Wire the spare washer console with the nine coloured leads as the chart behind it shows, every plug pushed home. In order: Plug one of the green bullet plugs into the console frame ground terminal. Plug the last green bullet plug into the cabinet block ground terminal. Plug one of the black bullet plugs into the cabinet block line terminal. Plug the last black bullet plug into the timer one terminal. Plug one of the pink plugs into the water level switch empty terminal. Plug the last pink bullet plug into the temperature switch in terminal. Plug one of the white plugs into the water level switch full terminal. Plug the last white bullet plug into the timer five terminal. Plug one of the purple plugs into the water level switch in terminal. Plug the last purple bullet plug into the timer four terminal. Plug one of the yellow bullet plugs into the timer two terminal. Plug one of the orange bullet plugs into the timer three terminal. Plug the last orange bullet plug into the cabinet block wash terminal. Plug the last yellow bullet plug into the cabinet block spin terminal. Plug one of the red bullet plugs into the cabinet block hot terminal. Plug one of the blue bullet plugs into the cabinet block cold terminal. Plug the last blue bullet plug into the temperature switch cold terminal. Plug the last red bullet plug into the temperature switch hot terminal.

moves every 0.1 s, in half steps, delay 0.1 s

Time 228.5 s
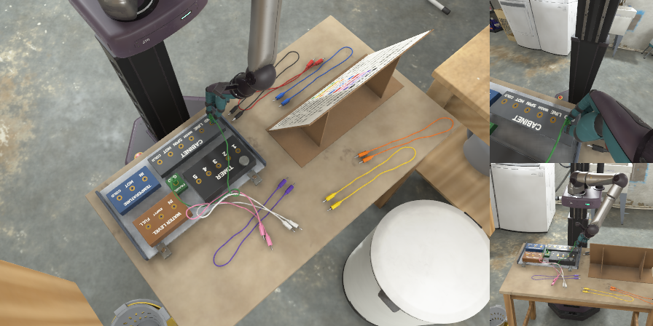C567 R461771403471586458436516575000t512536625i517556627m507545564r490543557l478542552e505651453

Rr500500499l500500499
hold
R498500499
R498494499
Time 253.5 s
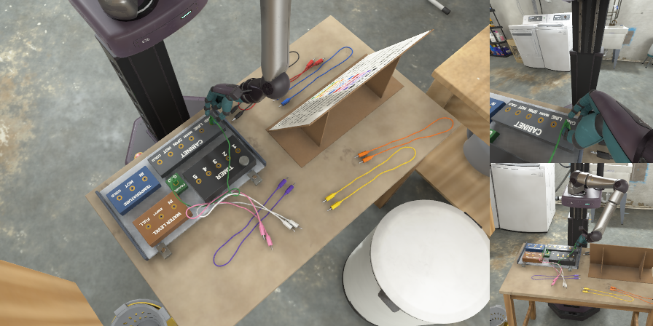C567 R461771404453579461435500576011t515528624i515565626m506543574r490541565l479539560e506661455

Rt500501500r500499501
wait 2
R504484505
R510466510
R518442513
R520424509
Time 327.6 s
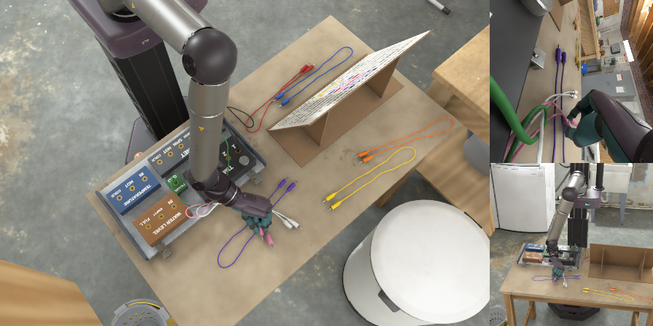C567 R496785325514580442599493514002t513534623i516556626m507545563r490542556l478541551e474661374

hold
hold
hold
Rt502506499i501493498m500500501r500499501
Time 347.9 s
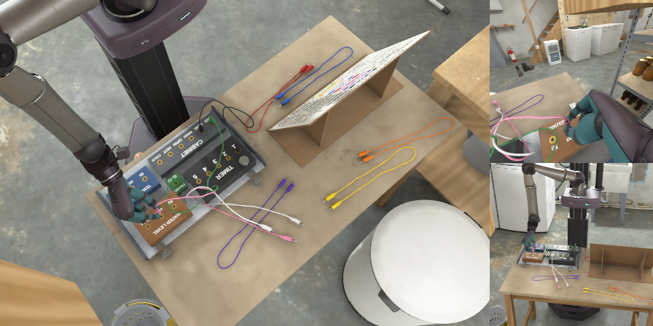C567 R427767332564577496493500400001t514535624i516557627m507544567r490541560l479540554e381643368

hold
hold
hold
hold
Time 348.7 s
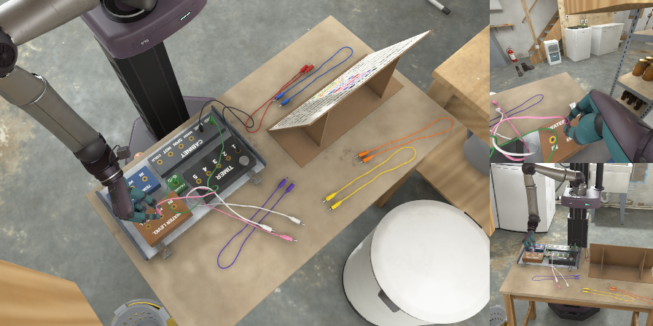C567 R427767332564577496493500400001t514535624i516557627m507544567r490541560l479540554e382643368

hold
hold
hold
hold
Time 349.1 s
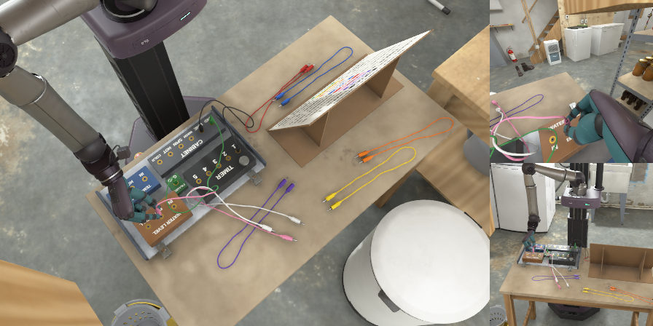C567 R427767332564577496493500400001t514535624i516557627m507544567r490541560l479540554e382643368

hold
hold
hold
hold
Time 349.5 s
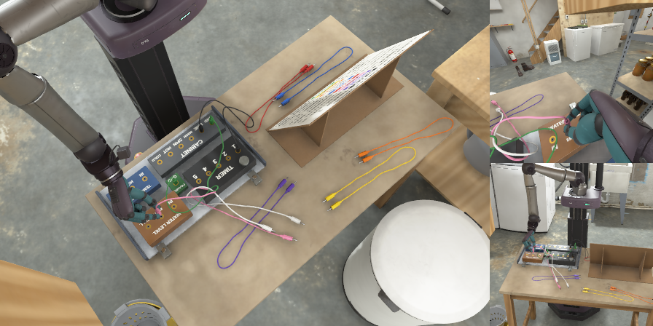C567 R427767332564577496493500400001t514535624i516557627m507544567r490541560l479540554e382643368

hold
hold
hold
R502508501509502494500
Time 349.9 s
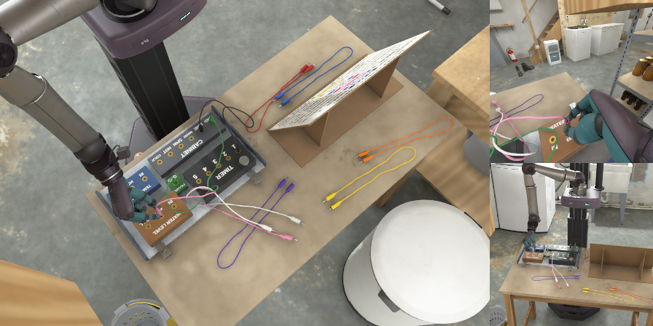C567 R427767332564577496493500400001t514535624i516557627m507544567r490541560l479540554e382643368

R500514500515504489500
R498516499515504489500
R500512500
R500508500
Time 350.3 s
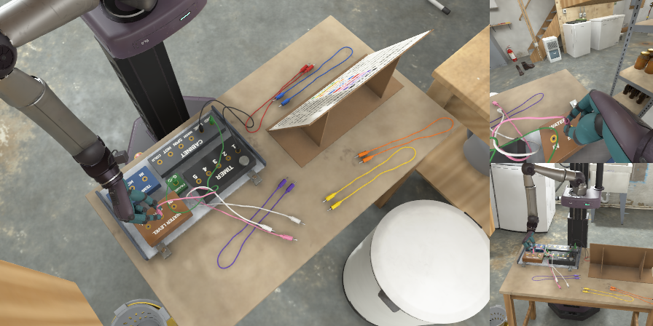C567 R428769331567574500492507401001t514535624i516557627m507544567r490541560l479540554e380645368

R500506503
hold
hold
hold
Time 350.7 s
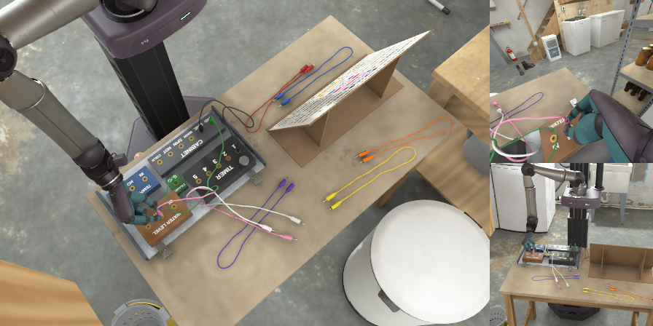C567 R427770331568573501491509401001t514535624i516557627m507544567r490541560l479540554e380646368

Rt499508498i501491497
Rt500509498i502490497m500500499l500501499
R500502503t500510497i502489496m500500498r500501499
Rt501511497i502489496m500500497r500501498l500501498
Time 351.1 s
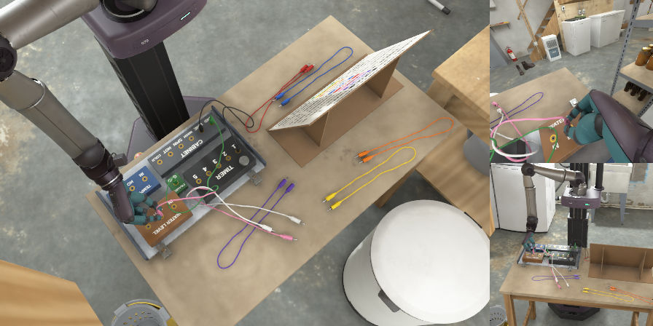C567 R427770331568573501491509401001t513534625i516556626m507544567r490541560l479540554e380646368

R500504503r500501498l500501498
R500504503m500500498r499501498
Rr499501498l500500499
hold
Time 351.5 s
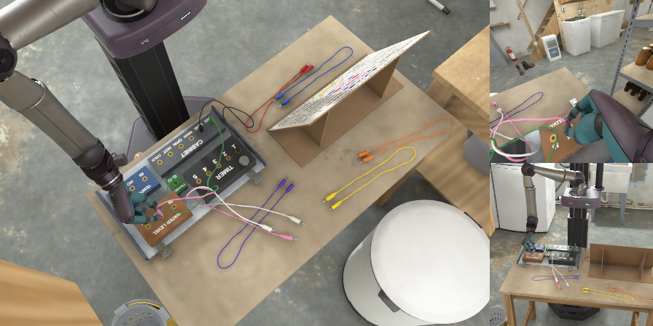C567 R427770331568573500491509401001t513535625i516556626m507544564r490543557l478542552e380646368

hold
R500504503
hold
hold
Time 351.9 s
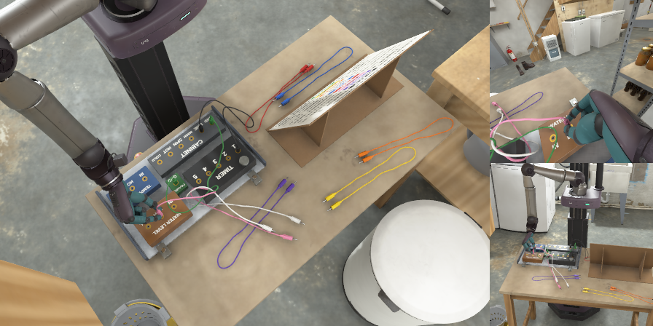C567 R427770331568573500491509401001t513535625i517556626m507544564r490543556l478541551e380646368

R500504503
hold
hold
hold
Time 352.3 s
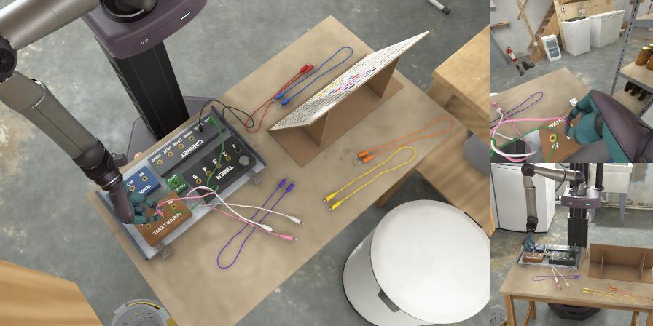C567 R427770331568573500491509401001t513535625i517556626m507544564r490543556l478541551e380646368

hold
R500506503
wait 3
Rt502511497i501491497m500501499l500501499
hold
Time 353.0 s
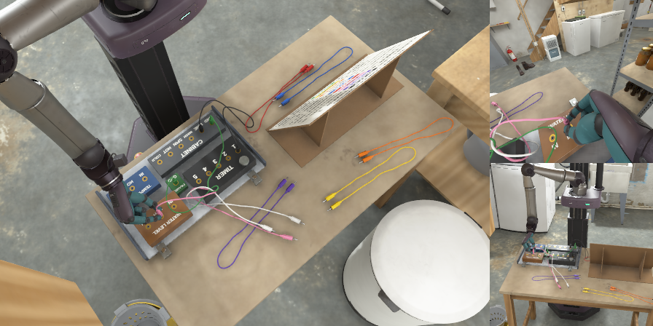C567 R427771331568573500491508401001t513534625i517555626m507544564r490543556l478541551e379647368

hold
R500506503
R500508503
R500510503
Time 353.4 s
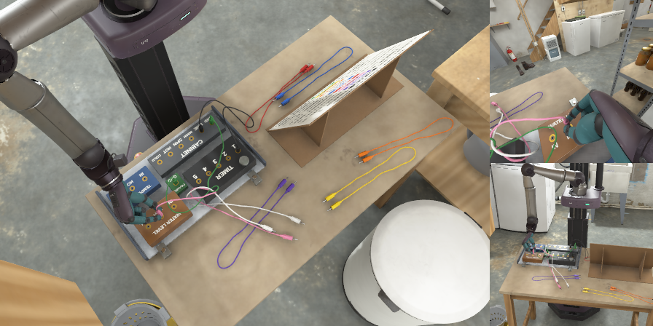C567 R427771331568573500491508401001t514534625i517556626m507545563r490543556l478542551e379647368

R500512503
Rt501511497
R502502501t502505498i501494498
Rt501501501i500500501m499498512r501497510l501497509
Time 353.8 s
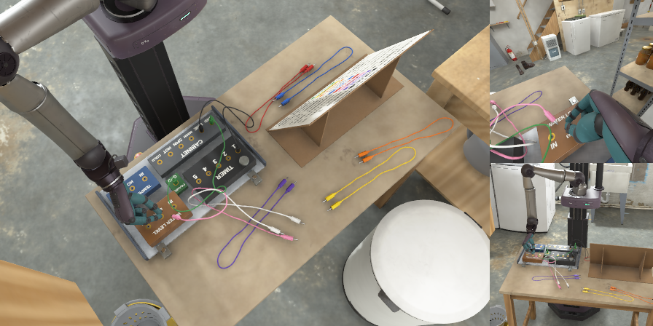C567 R427773331568573501491509401000t514540623i517551625m507545563r490543556l478542551e379648367

Rt501501501
Rt501503501i500499500r500498508
Rt501502499i500496499
Rt501505498i501494498m500500498r500500499l500500499
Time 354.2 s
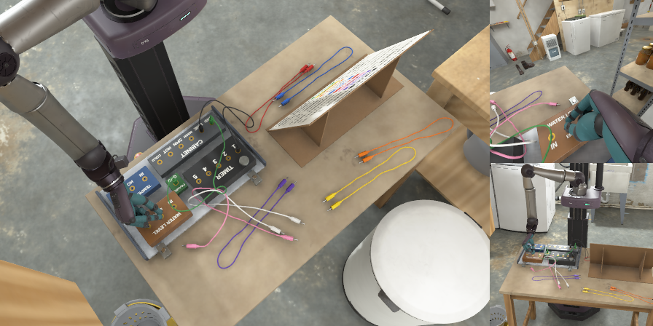C567 R427773331568573501491509401000t514540625i517552626m506543574r490540566l479539559e380648367

Rm501500497r500500497l500500497
Rm501500497
Rm500500497r500500497l501501497
Rm500500497r500501498
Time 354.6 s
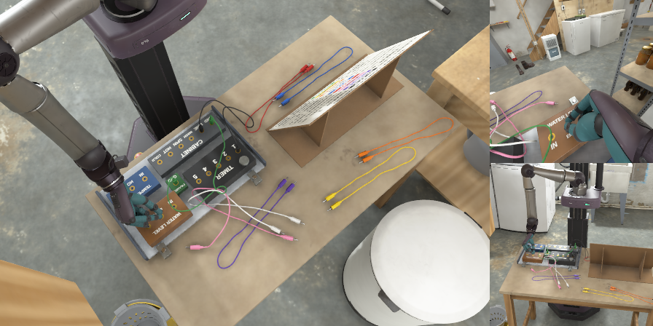C567 R427773331568573501491509401000t515540624i517551625m507543572r490540563l478539557e380648367

Rr500501498
hold
hold
Rt501504499
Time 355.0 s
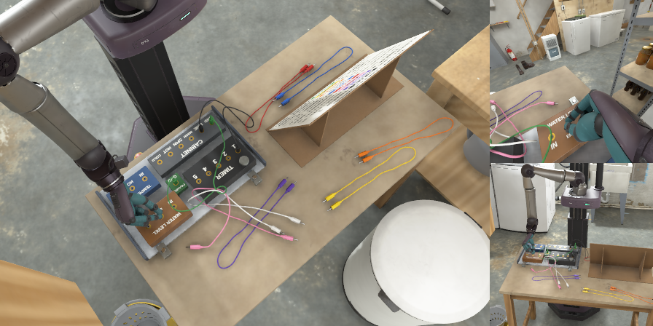C567 R427773331568573501491509401000t515540624i517551625m506543569r490541561l479540555e380648367

Ri501496499
hold
hold
hold
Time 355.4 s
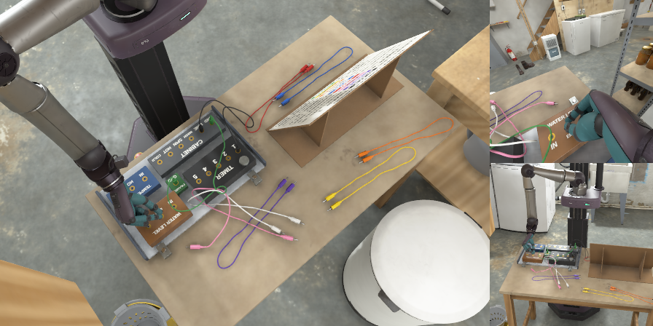C567 R427773331568573501491509401000t515540624i518551626m506543569r490541561l479540555e380648367

hold
hold
R493486503t500504498i500497499
R486472502t500499499i499502500m500500501r500500501l500500501
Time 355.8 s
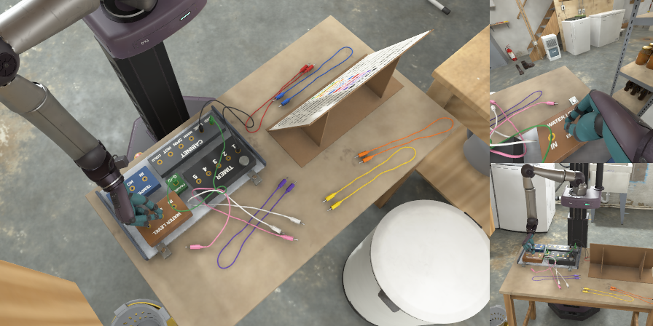C567 R427773331568573501491509401000t515540624i518551625m506543569r490541561l479540555e380648367

R479450502501498506500t500492500i498511501m500500504r500500502l500499503
R478436499504496512500t501489500i498516501m500500505r500498503l500498503
R486430500508492523500i498518501r500499503l500499503
R493430500514490532500t500495500i499509499
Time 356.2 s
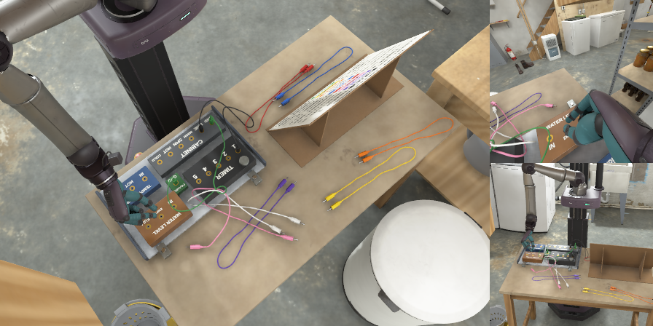C567 R424766331566575502492509401003t515533624i516558627m506543572r490540563l479539558e380641370

R498432499517490539500i500503499
R501434498516490543500i500499499r500501501
R503436500516490543500
R506438499516490543500
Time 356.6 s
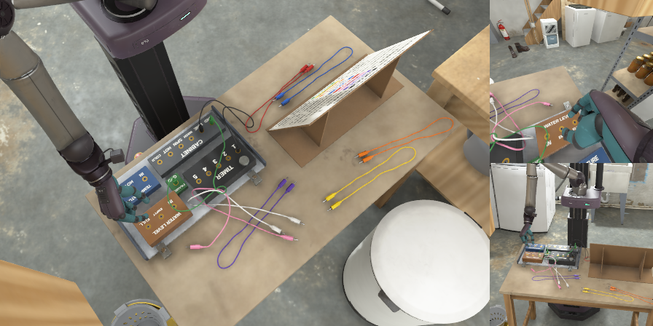C567 R423755331549586512495516401012t515528624i516566626m507543574r490540565l479539559e391623374

R508440499515490545500
R512442496514492546500t500501500
R519444491512494545500
R526446487512494545500
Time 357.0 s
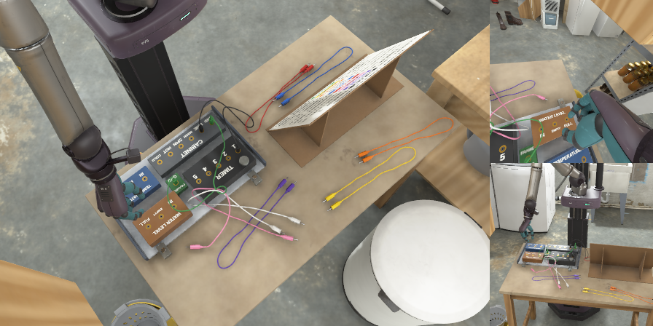C567 R423746331525594522495524403011t515528624i516565625m507543574r490540566l479539559e400610380

R536456481509494546500
R548468477509494546500
R558484473506496546500e583510473
R564498469504496547500
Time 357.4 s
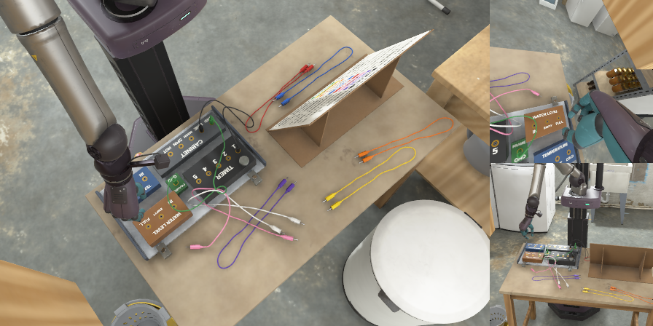C567 R427738328499596528491528404011t515529624i516565625m507543574r490540566l479539559e406606382

R566510466501494547500
R570520464496492547500
R573530463492490546500
R573540463486488544500
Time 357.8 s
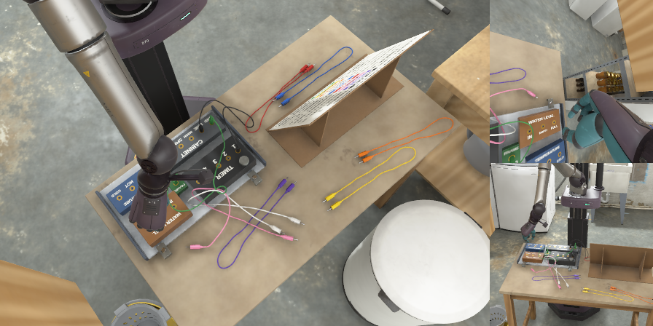C567 R437739322472592529487526404011t515529624i516565625m507543574r490540566l479539559e422612376

R571556465481484541500e619584467
R566574469477480535500e617594473
R552592478474476530500e611602478
R536602487474476523500e601602486
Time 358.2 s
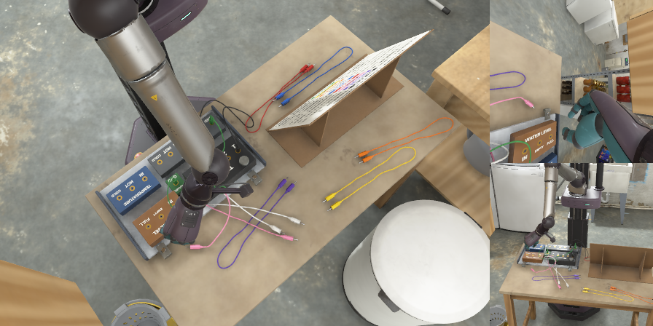C567 R448748315449584518490515402011t515529624i516565625m507543574r490540566l479539559e442625370

R521600495478480517500e577596488
R510592500484484508500
R502574501
R499556502
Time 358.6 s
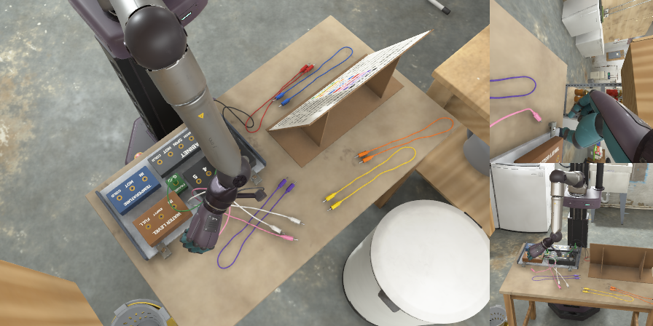C567 R453764313439579501501502400011t515529624i516565625m507543574r490540566l479539559e456641368

R499532502
hold
R499504502
hold
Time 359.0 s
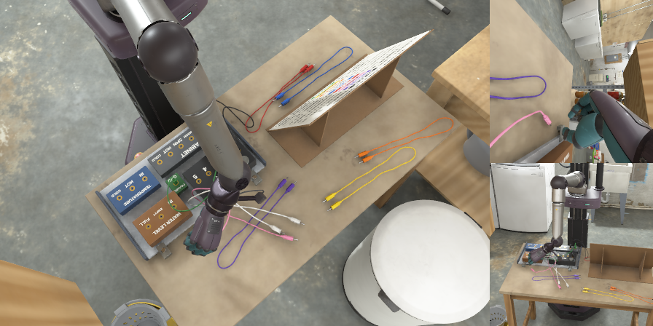C567 R453771313438579498503500400011t515529624i516565625m507543574r490540566l479539559e459647367

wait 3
R497500500
hold
hold
R496510502497500510500
R498522503495502521500
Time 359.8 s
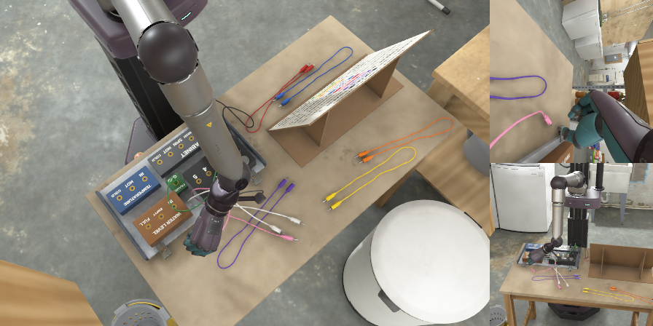C567 R453772312438579498503500400011t515529624i516565625m507543574r490540566l479539559e459647367

R498532503494502530500
R499534502493502534500
R499534502493500534500
R500536503492500531500
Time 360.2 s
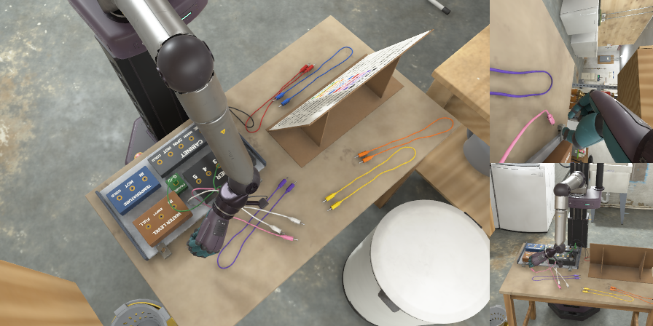C567 R452776312426567497502497400011t515529624i516565625m507543574r490540566l479539559e464657368

R499534504494500523500
R498532503
R499526502
R499520502
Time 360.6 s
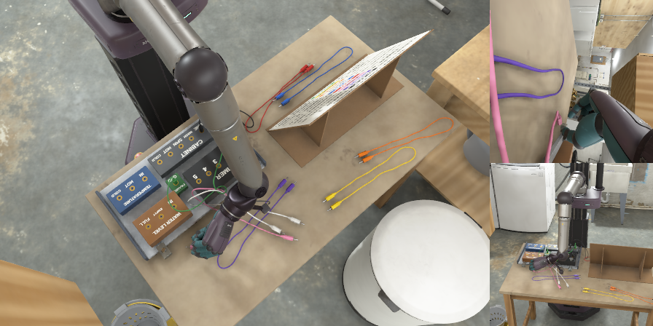C567 R452782313418557495502494400011t515529624i516565625m507543574r490540566l479539559e469669370

R499512502
hold
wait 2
R497500500
R497504500e493508495
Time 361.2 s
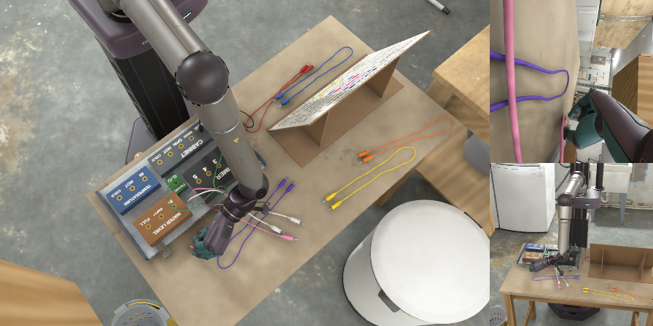C567 R452784313418557495502494400011t515529624i516565625m507543574r490540566l479539559e469672370

R497512500
R499520502
R499520502
R499516502
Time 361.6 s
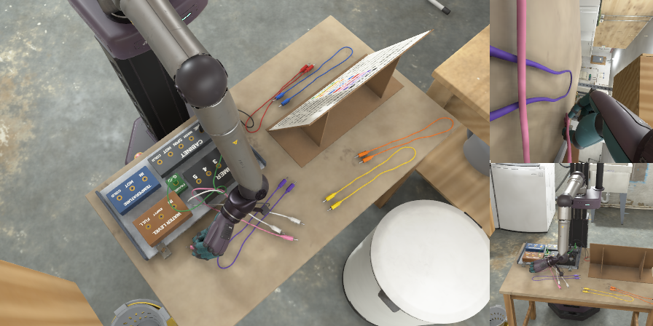C567 R452786313418557495502494400010t514529624i516565625m507543574r490540566l479539559e469674370

hold
Rt504500500
Rt504504500i501496500
hold
hold
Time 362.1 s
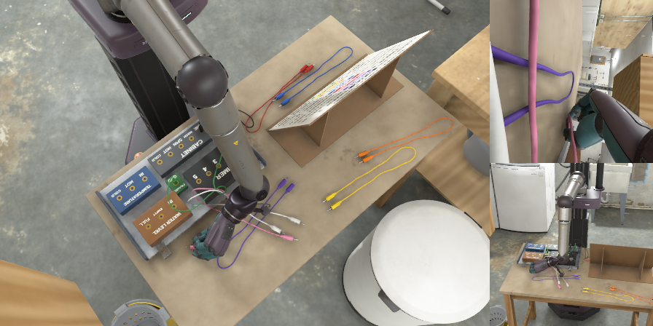C567 R453787313418557494502494400010t512529624i515565625m507543574r490540566l479539559e469675370

R496508502503500500500t503504501i501494500
Rt503504501i501494500
Rt503505500i501493499
Rt503507499i501491499
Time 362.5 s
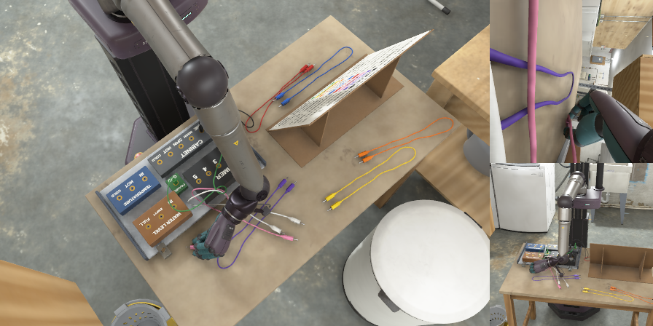C567 R453786312418557494502494400006t512532625i515563626m507543574r490540566l479539559e469676370

Rt503507499
Ri501491499
Rt502501500i501493498
Rt502505498i502489496m500500499r500500499l500500499
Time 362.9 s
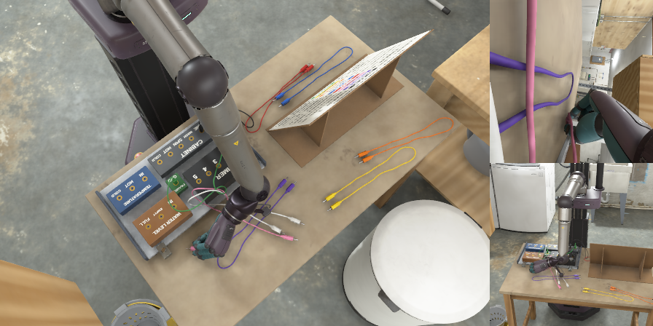C567 R453786312418557494503494400000t513537624i515561627m507543574r490540566l479539559e469676370

Rt503508497i503485495m500500497r500500497l501500497
hold
Rm500500497r500500497l501501497
Rm500500497r500500497l501500498
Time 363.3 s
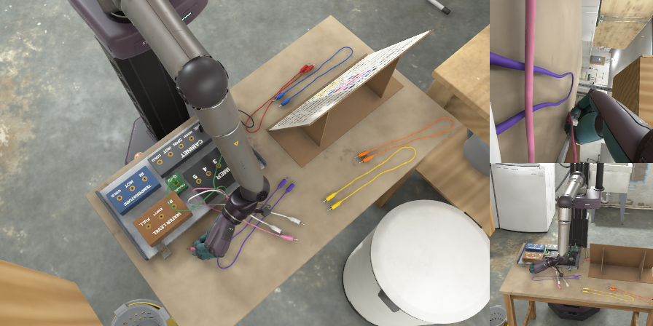C567 R453786312418557494503493400000t514538624i515560627m507544571r490540563l479539557e469676370

Rt502506498m500500497l500500498
Rm500500497r500500497l500500498
hold
Rt502508498i503484495m500500497r500501497l500501498
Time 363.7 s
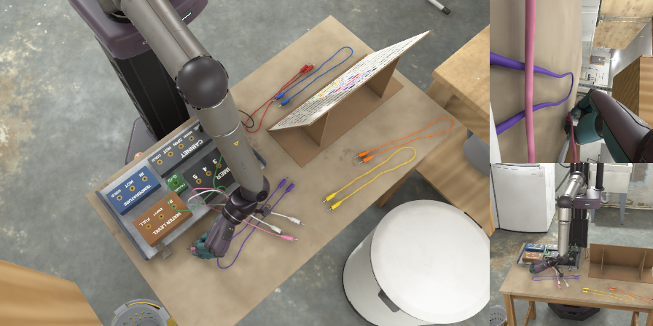C567 R453786312418557494503493400000t514538624i515560627m507544568r491540560l479539554e469676370

Rt502513496i503480493m500500497
Ri504479492m500500497l500501498
Rm500501498r499501499
Ri504478492m500501498r499501499l500501499
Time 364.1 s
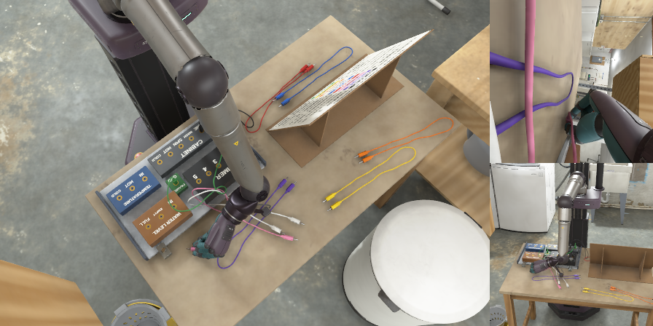C567 R453786312418557494503493400000t513539624i515560627m507544565r491541557l479541552e469676370

hold
hold
R495506507r500501499
R495502507
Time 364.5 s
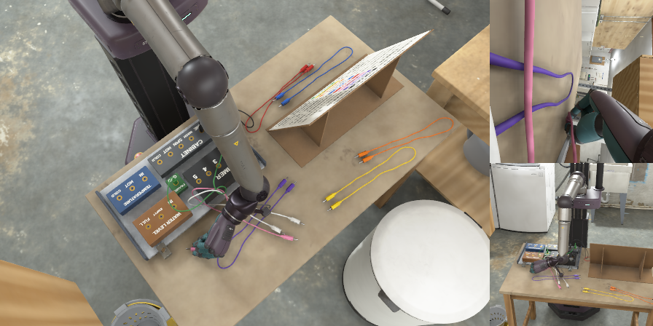C567 R453786312418557494503493400000t513539624i515560627m507545563r490542557l478542551e469676370

R495498507
R495492507
R497486505
R498482503t503515495i503481493
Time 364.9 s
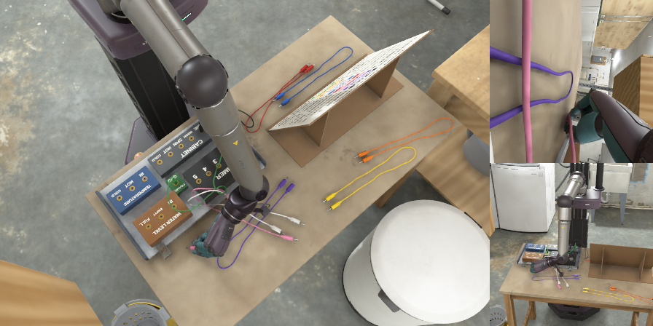C567 R452786313418557495502494400000t513537624i517558626m507545563r490543556l478542551e469675370

Rt502511496i501487495
R499492502t502507498i500491497
Rt502508498m500500501
Ri501492497r500500501
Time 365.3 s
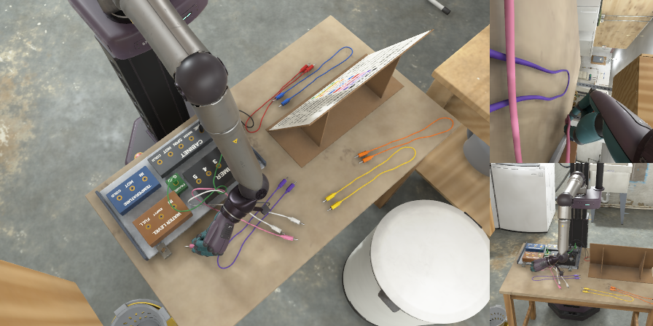C567 R452784313418557495502495400001t514535624i516557626m507545563r490543556l478542551e469672370

Rl500500501
hold
R497490500
R497476500
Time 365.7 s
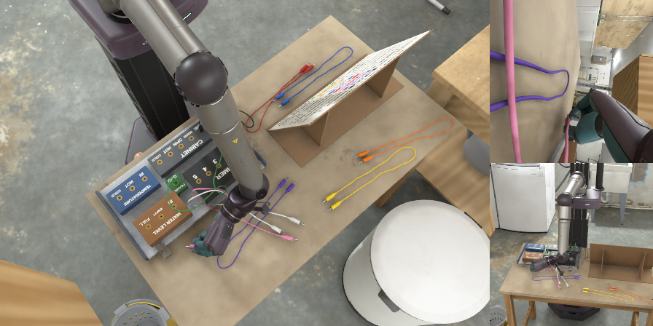C567 R452784313418557495502495400001t514536625i516558626m507545564r490542557l478542552e469672370

R497454500502502497500
R497432500506508492500e476426488
R496414499512514486500
R495402497519518477500
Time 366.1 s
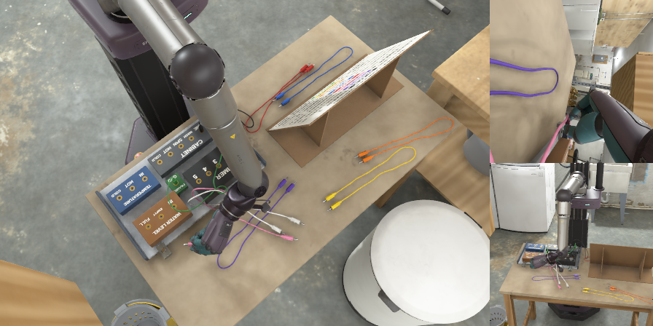C567 R452776313419559498500497400001t514536625i516558626m507545564r490543557l478542552e468665369

R495400497524518470500
R495402497525518464500t501510497i502491498
R497410500526514460500t501512496i502489497e403390492
R499416504523510457500t501513496i502487496r500500499l501500499e398398499
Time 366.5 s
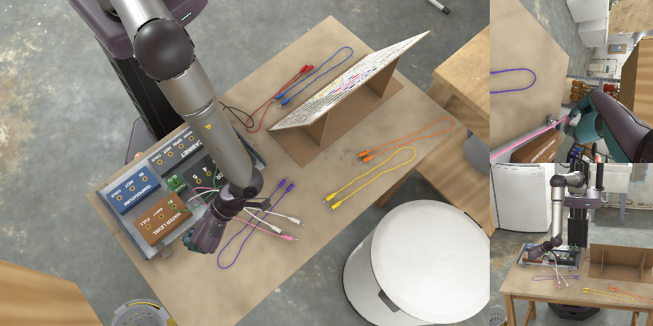C567 R452760313431571514490510401000t514536625i516558626m507545564r490543557l478542552e457645367

R500428514520504455500t501514495i502485495m500500499e398406506
R499442526516502453500t502516494i503484494r500501499l500500499
R486460534513498450500t502514495i502486495
R469474537510496451500t502515494i502484494
